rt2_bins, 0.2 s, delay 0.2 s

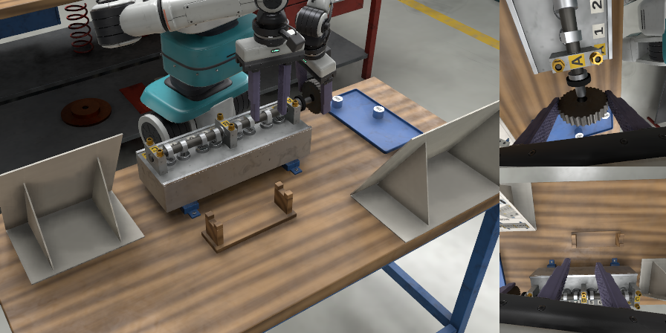R 481 -240 287, 0 0 -100, -37 -93 0, 50. L 362 63 133, -11 27 -96, -96 20 17, 90. Base. Camera 1213 -1029 995, -55 55 -62, 71 71 0

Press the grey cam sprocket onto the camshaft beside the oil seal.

0 128 128 128 128 128 128 155 128 128 128 128 128 128 96 128 128 128
